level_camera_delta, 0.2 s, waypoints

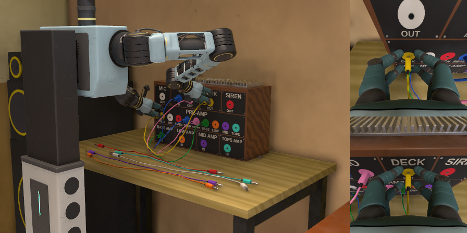R 129 261 1885, 60 44 67, 75 0 -67, 19, tips 19 -18 132, 19 18 131, -19 18 131, -19 -18 131. L -83 354 2073, 60 44 67, 74 0 -67, 19, tips 19 18 131, 19 -18 131, -19 -18 131, -19 18 131. Base. Camera 511, 0 18 98, 100 0 0

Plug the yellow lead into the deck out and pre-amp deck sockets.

R497501497506500495501t500500500i500501500m500501500r500500501 L497501497506500494501t500500499i500499500m500500500r500501500 B500500500
